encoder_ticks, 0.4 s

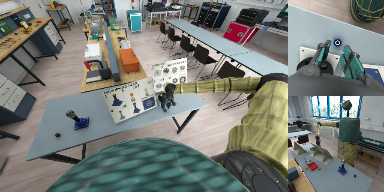R joints 90 62 63 121 75 67 -125, 577 -295 911, 0 0 -100, -12 99 0, 39. Torso joints 808. Base. Head -10 50. Camera 126 -15 1652, 63 -11 -77, -17 -98 0
3071,2755,2763,3428,2904,2810,629,39,808,0,0,2048,1933,2617

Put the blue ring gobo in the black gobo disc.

3046,2745,2754,3412,2879,2785,636,40,811,0,0,2048,1934,2617
